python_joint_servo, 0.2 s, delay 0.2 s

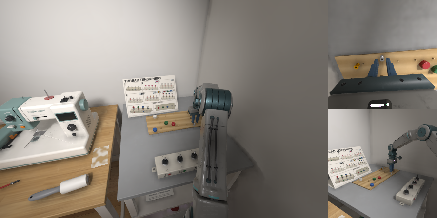R joints 27 43 3 75 -2 62 -23, 620 -255 50, 1 1 -100, 2 100 1, 22. Torso joints 445. Base. Camera 8 128 633, 79 -20 -57, -25 -97 0
arm.servo_j([0.464, 0.757, 0.054, 1.307, -0.027, 1.074, -0.394])
arm.gripper.move(0.022)
torso.move(0.445)
base.move(0.000, 0.000, 0.000)

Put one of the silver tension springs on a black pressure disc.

arm.servo_j([0.465, 0.786, 0.052, 1.331, -0.028, 1.022, -0.396])
